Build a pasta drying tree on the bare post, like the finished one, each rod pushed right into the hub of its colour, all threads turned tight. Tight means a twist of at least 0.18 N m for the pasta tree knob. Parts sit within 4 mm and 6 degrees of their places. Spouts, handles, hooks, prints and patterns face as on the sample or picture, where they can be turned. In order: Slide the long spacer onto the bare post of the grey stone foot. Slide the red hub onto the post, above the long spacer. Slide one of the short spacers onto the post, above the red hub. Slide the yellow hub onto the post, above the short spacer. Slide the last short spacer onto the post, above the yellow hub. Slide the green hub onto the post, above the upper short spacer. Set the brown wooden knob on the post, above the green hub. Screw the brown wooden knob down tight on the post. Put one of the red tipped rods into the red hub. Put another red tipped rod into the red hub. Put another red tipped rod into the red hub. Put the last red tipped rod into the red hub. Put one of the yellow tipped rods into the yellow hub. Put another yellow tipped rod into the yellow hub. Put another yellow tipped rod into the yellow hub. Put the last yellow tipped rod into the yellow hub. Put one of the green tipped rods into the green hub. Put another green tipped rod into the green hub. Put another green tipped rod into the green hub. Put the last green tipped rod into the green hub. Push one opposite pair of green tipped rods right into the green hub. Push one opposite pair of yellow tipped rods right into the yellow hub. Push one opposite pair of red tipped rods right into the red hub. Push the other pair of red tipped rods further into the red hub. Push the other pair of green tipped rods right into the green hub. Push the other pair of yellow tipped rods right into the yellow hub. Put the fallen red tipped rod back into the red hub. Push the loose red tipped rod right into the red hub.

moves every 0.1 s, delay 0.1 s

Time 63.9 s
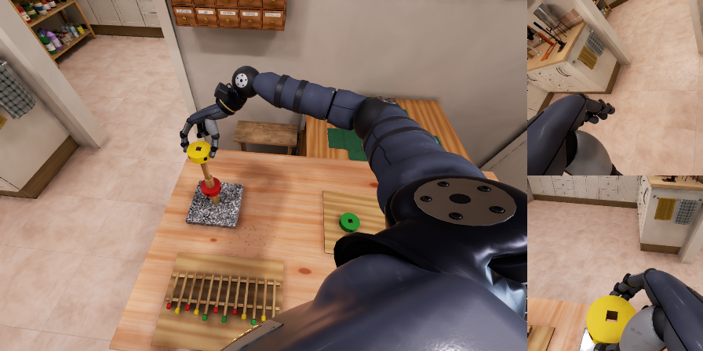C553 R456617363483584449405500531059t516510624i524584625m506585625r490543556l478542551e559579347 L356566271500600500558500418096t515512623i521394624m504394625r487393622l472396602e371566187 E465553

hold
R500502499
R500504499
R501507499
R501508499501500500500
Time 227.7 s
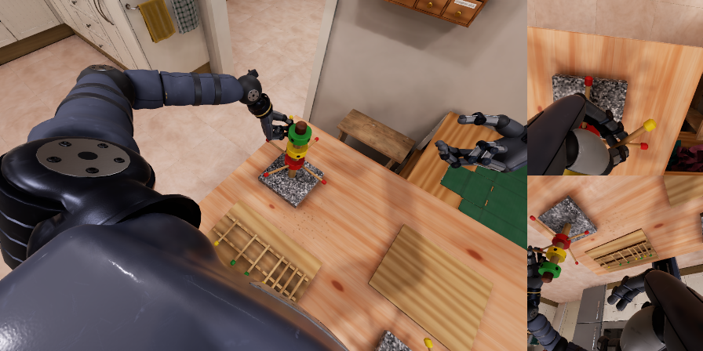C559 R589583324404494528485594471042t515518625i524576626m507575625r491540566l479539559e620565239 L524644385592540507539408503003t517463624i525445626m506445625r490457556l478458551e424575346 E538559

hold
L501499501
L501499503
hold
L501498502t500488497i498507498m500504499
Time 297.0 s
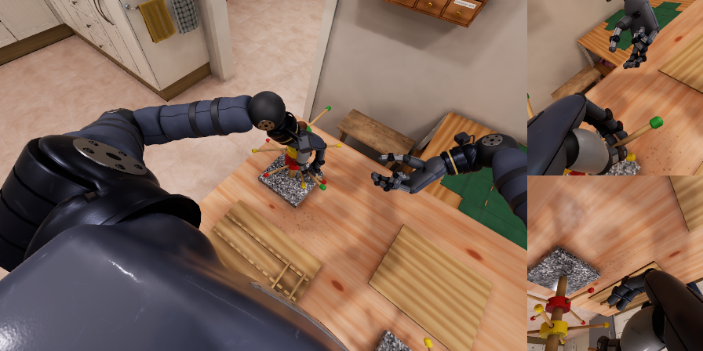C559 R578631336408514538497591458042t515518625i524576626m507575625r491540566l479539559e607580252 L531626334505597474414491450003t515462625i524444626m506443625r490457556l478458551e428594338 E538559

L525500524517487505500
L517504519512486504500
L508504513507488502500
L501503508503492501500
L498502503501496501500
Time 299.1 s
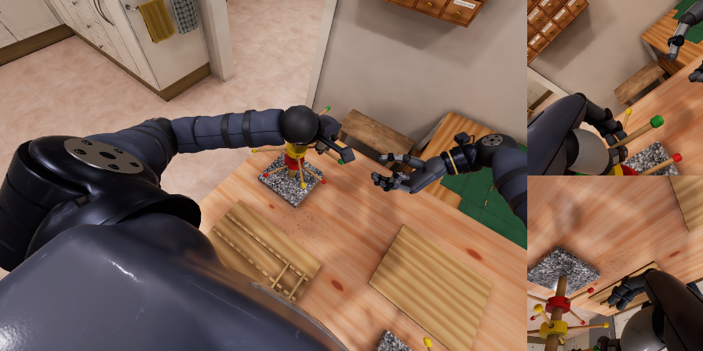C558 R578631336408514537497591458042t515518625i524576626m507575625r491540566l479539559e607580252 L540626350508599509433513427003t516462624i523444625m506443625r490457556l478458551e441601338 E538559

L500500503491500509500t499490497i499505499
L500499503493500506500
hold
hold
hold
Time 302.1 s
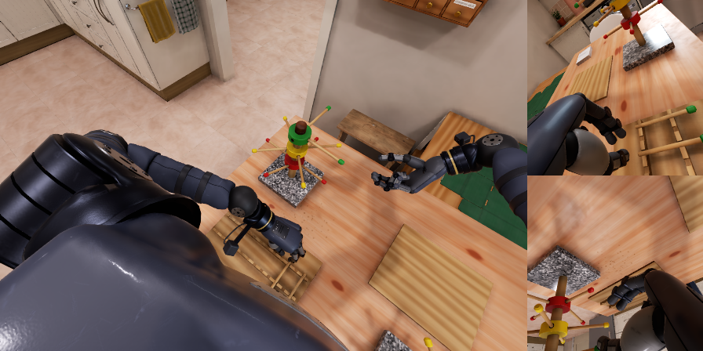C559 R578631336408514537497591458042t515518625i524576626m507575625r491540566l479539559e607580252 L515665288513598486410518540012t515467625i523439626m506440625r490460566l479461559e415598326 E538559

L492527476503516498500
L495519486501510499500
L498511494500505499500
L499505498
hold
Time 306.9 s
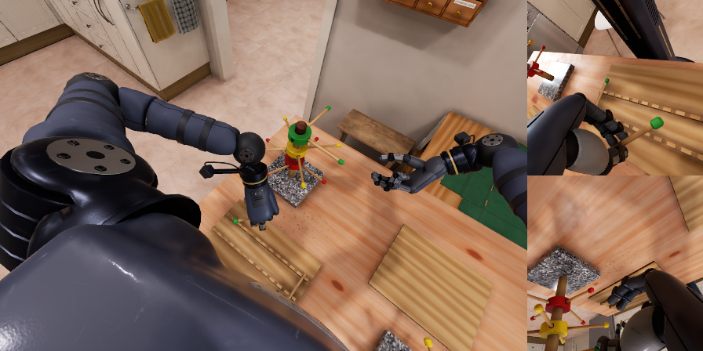C559 R578631336408514538497591458042t515518625i524576626m507575625r491540566l479539559e607580252 L495652311502599515477486596003t516462624i524444626m506444625r490458556l478458551e419577342 E538559

L496477552511522500500
L499478553512520497500i498507497r500499499
L502479553513519495500e500483504
L505481552514519494500
L508482552515518494500
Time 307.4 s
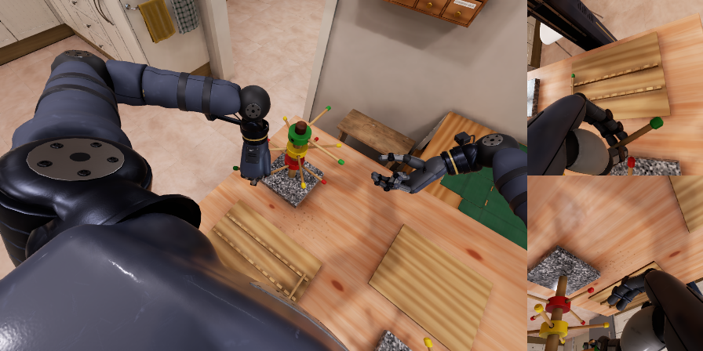C559 R578631336408514538497591458042t515518625i524576626m507575625r491540566l479539559e607580252 L494638343517592535518462591003t515462624i524445626m506444625r490457556l478458551e419568345 E538559

L511483551515518494500
L514484550515518494500
L516486547515517495500
L517488541514515496500
L517491531512513498500
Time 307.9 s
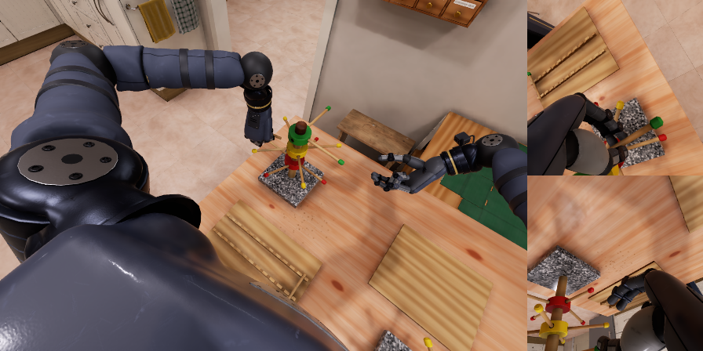C559 R578631336408514538497591458042t515518625i524576626m507575625r491540566l479539559e607580252 L502629371541577549540437567003t515462624i524445626m506444625r490457556l478458551e420565347 E538559

L516493522509511499500
L511496511505506499500
L507498503502502500500
L503499500
hold
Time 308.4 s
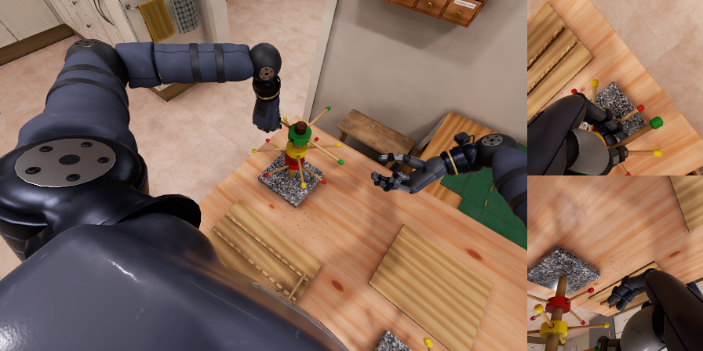C559 R578631336408514537497591458042t515518625i524576626m507575625r491540566l479539559e607580252 L509626379548571551547430553003t515462624i524445626m506444625r490457556l478458551e425565349 E538559

hold
L501500498500501499500
L501501497
L502500497500501499500
L503500497
L503501497503500498500
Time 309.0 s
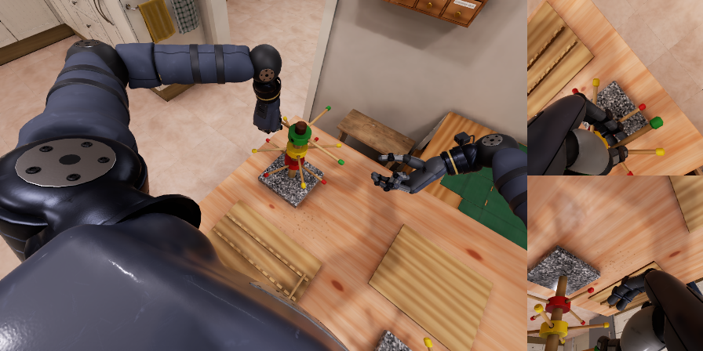C559 R578631336408514537497591458042t515518625i524576626m507575625r491540566l479539559e607580252 L510626378550570551547429553003t515462624i524445626m506444625r490457556l478458551e425565349 E538559

L502501497505500496500
L501501496505500494500
L501500496505500494500
L501500497
L501500498501501499500
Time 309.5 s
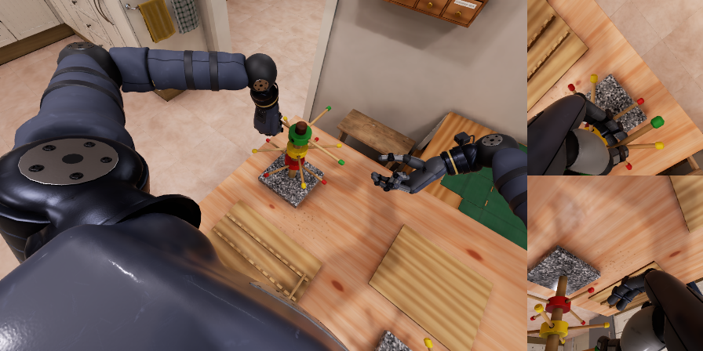C559 R578631336408514537497591458042t515518625i524576626m507575625r491540566l479539559e607580252 L511627377555562556541422547003t517463625i524444626m507444625r490457556l478458551e422566347 E538559

hold
hold
L502498499495500504500
L503497499491500508500
L503498499494500506500
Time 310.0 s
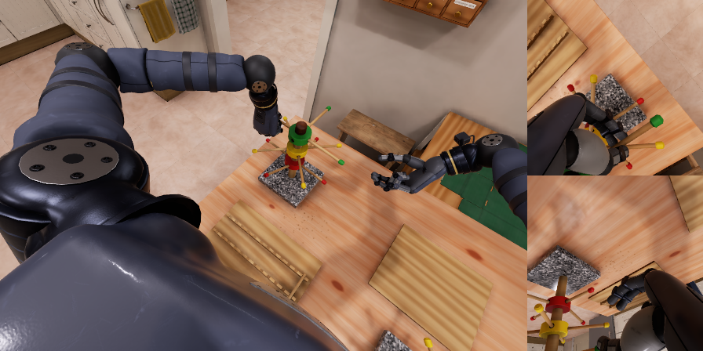C559 R578631336408514537497591458042t515518625i524576626m507575625r491540566l479539559e607580252 L510627377555562556541422547003t517463625i524445626m507444625r490457556l478458551e422566347 E538559

hold
L502499498499500501500
hold
hold
Lt500491497i499505498m500503499
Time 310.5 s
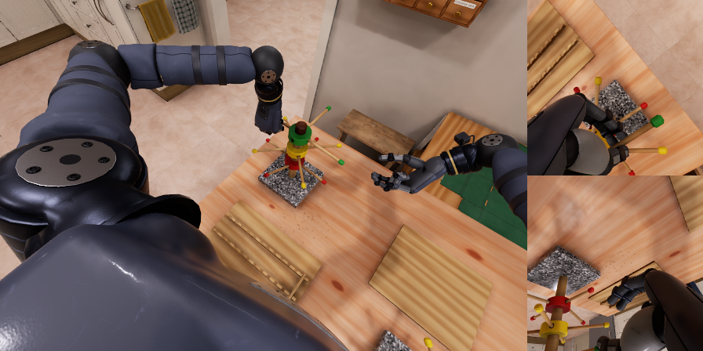C559 R578631336408514537497591458042t515518625i524576626m507575625r491540566l479539559e607580252 L511627377550570551547429553003t517462624i524444626m507444625r490457556l478458551e426566349 E538559

Lt500497499i500502499m500501499
L503499497t500501500i500499500m500499500
L502499497t500502500i500498500m500498500
L498496496t500503500i500497500m500497500
L493493496t500503500i500497500
L491493495t499502500r500501502l500501501
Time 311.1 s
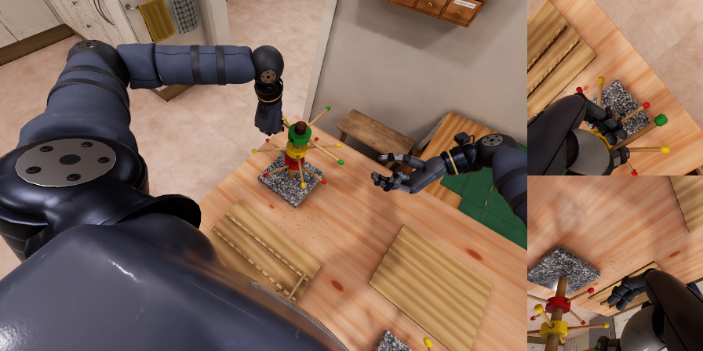C559 R578631336408514537497591458042t515518625i524576626m507575625r491540566l479539559e607580252 L510625376550570551547429553009t517465625i525441626m507441625r490457556l478458551e425566349 E538559

L492496491499499500500i499499500r500502504l500501504
L493502480496494500500t499500500l500501503
L495509468492488500500t499500500r500501506l501501505e496501498
L498517458488482501500t499500500l500500503e501505500
L501523452487479501500r500500504l500500503e507510501
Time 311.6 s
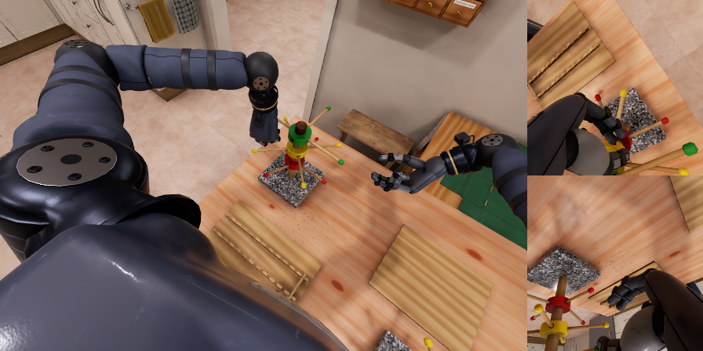C559 R578631336408514537497591458042t515518625i524576626m507575625r491540566l479539559e607580252 L506627365543575551539434564012t516467625i524440626m507440625r490459562l478460556e421565348 E538559

L504526449487477502500r500500502
L506527449488477502500r500500502l500500502
L507527449488477502500
L508527450488477501500r500500502l501500501
L509526450488477500500l501501501
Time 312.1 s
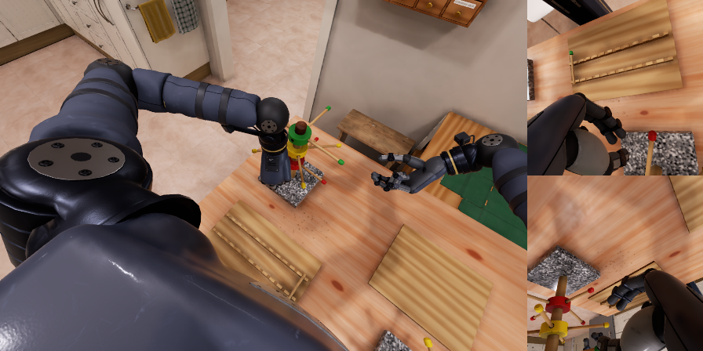C559 R578631336408514537497591458042t515518625i524576626m507575625r491540566l479539559e607580252 L508642337519587545507453588012t515467625i524440626m507440625r490459565l478460559e427573348 E538559

L509526450488477499500
L509525450487478498500
L510525450486479497500
L510524450486481495500
L510523450486481494500
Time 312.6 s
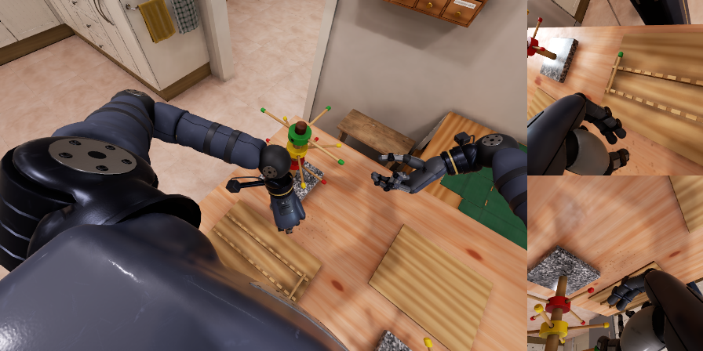C559 R578631336408514537497591458042t515518625i524576626m507575625r491540566l479539559e607580252 L513657308506596527468476592012t515467625i524440626m507440625r490459566l479461560e432587344 E538559

L511523450484481494500
L511523450483482494500
L511522452483482494500
L511521454484481495500
L510521461486482496500
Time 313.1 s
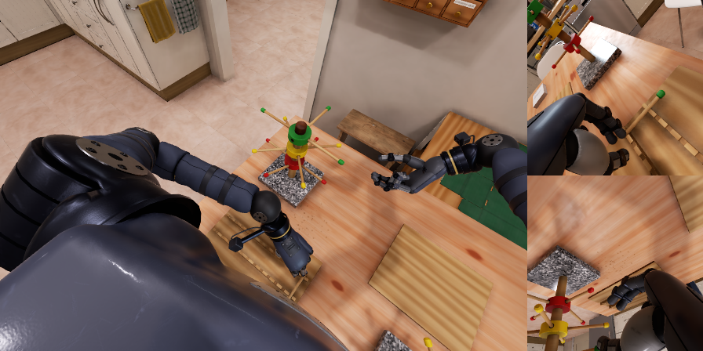C559 R578631336408514537497591458042t515518625i524576626m507575625r491540566l479539559e607580252 L519669280511599500436507577012t515467625i524440626m507440625r490459566l479461560e430602332 E538559

L508520469488485498500
L505516481493492499500
L503511492
hold
L500501500
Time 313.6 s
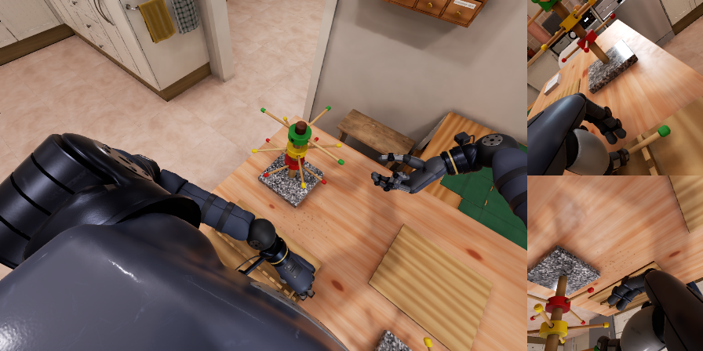C558 R578631336408514537497591458042t515518625i524576626m507575625r491540566l479539559e607580252 L522677268514598488424519563012t515467625i524440626m507440625r490459566l479461560e429612321 E538559

hold
hold
L500502500
L500505500
L500507500500499500500
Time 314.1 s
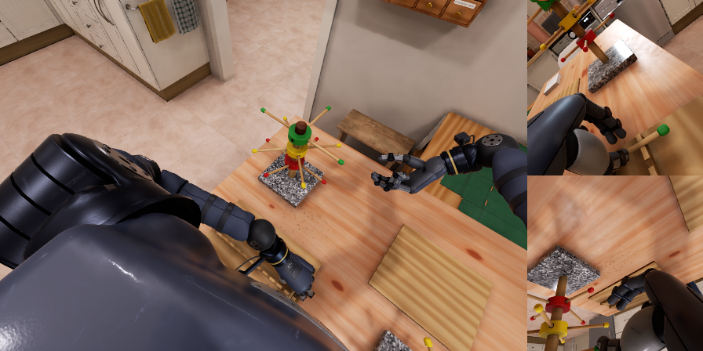C559 R578631336408514537497591458042t515518625i524576626m507575625r491540566l479539559e607580252 L522678268515598488425519563012t515467625i524440626m507440625r490459566l479461560e429612320 E538559

L499509500
L499510500
L500509500
L500507501
L500504500
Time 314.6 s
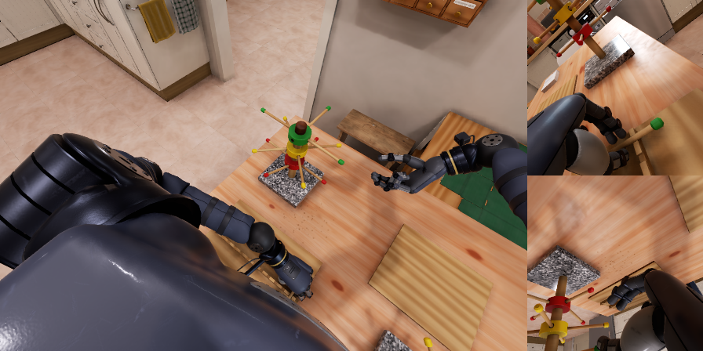C559 R578631336408514537497591458042t515518625i524576626m507575625r491540566l479539559e607580252 L522683268515598488424519562012t515467625i524440626m507440625r490459566l479461560e429613320 E538559

hold
hold
hold
Lt500494500i500506500m500505500
L500501501499501500500
Lt500494500i500506500m500505500
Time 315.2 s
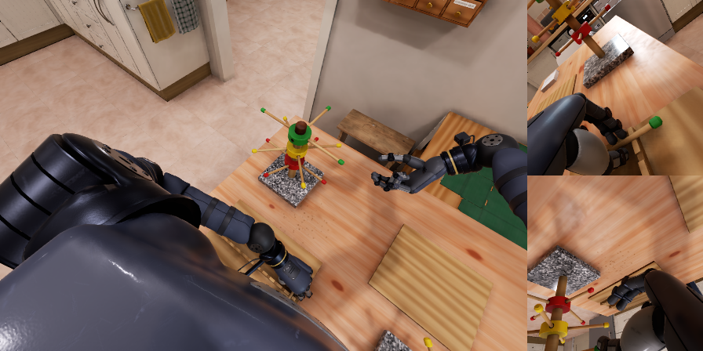C559 R578631336408514537497591458042t515518625i524576626m507575625r491540566l479539559e607580252 L522684268515598488424519562007t515464625i524442626m507442625r490459566l479461560e430613319 E538559

L500500500t500498499i500503499m499501499
Lt500493497i499504498m499502498r500500499l500500499
Lt501489496i499505498m499504498r500500497l500500497
Lt501488496i499506498m500505498l501500497
Lr500500497
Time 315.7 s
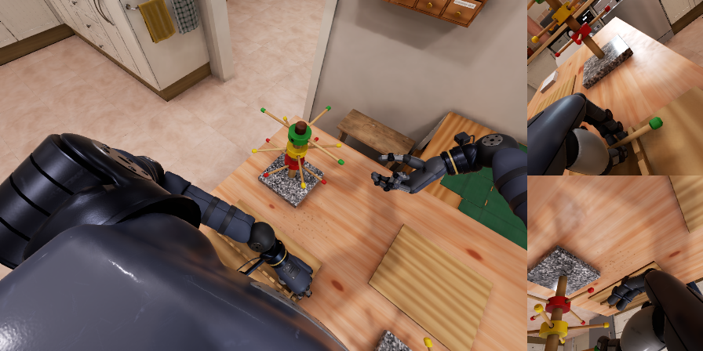C559 R578631336408514537497591458042t515518625i524576626m507575625r491540566l479539559e607580252 L522684268515598487425520563003t515462624i524444626m506443625r490459564l479461558e430613320 E538559

L500497500r500500497l501499498
L500494500i498506498r500500497l500500498
L500491500r500500497l500500498
L500488501r500500497l500500498
L500487500
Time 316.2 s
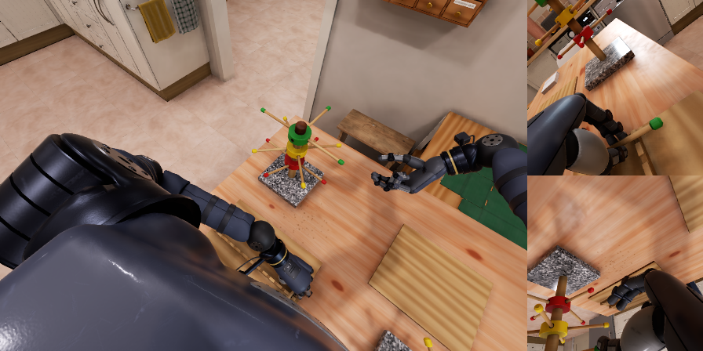C559 R578631336408514537497591458042t515518625i524576626m507575625r491540566l479539559e607580252 L522682268515598487425519563003t515462624i524445626m507444625r490460561l479460555e430613320 E538559

L500488500r500499497l500499498
L500491500
L500494500
Lr499499499l500499499
hold
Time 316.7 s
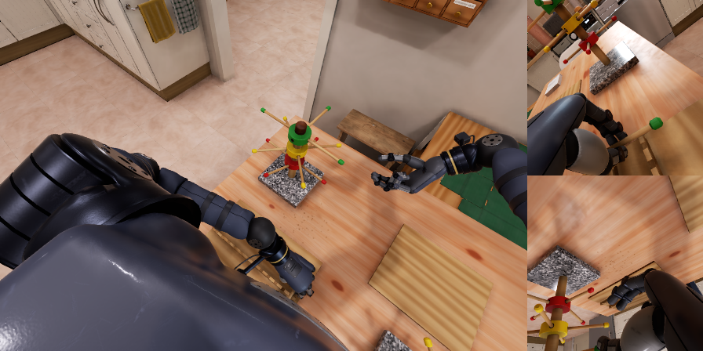C559 R578631336408514537497591458042t515518625i524576626m507575625r491540566l479539559e607580252 L522676268515598487425520563003t515462624i524445626m507444625r490459557l479459552e428611321 E538559

hold
L500503500r500499499
L500506500
L500509500
L500511500
L500512499
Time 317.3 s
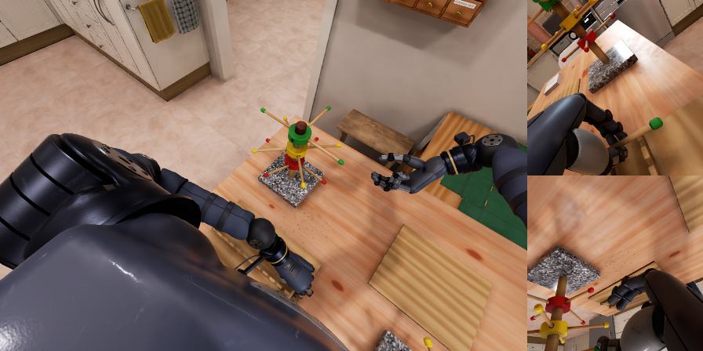C559 R578631336408514537497591458042t515518625i524576626m507575625r491540566l479539559e607580252 L522678268515598487425519563003t515462624i524445626m507444625r490457556l478458551e429612321 E538559

L500512499
L500509500
L500505500
hold
hold
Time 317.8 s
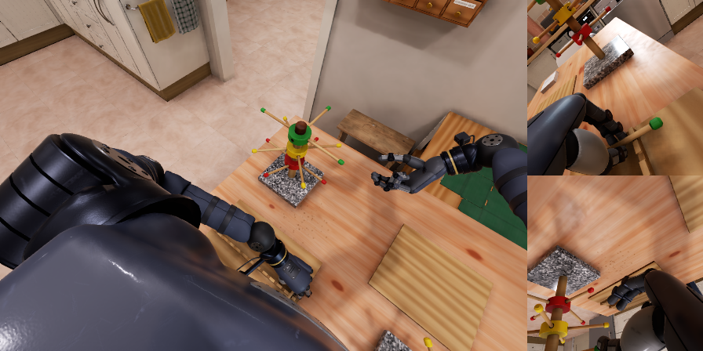C559 R578631336408514537497591458042t515518625i524576626m507575625r491540566l479539559e607580252 L522683268515598487425520563003t515462624i524445626m507444625r490457556l478458551e430613320 E538559

hold
Lt501495498i499503499m500502499
Lt500499500i500500501m500501500
Lt500501500i500498500m500498500
Lt500503500i500497500m500497500
Lt500503500i500497499m500496500
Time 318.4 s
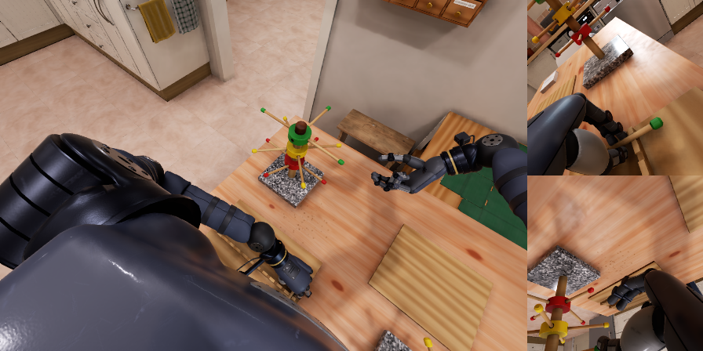C559 R578631336408514537497591458042t515518625i524576626m507575625r491540566l479539559e607580252 L522684268515598487425520563005t515464625i524443627m507443625r490457556l478458551e430613320 E538559

hold
Li500497500m500499500r500502503l500501503
Li500498500r500502506
Li500499500r500502506l501503504
Lr500500502l501501504
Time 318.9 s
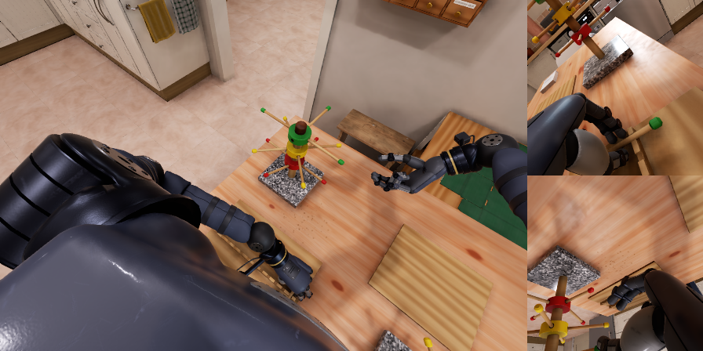C559 R578631336408514537497591458042t515518625i524576626m507575625r491540566l479539559e607580252 L522684268515598487425520563012t515466625i524440626m507439625r490459558l478459553e430613320 E538559

Lr500500502l501501504
Lr500500502
Ll500500502
L500496500r500500502
L500490500r500500502l500500501
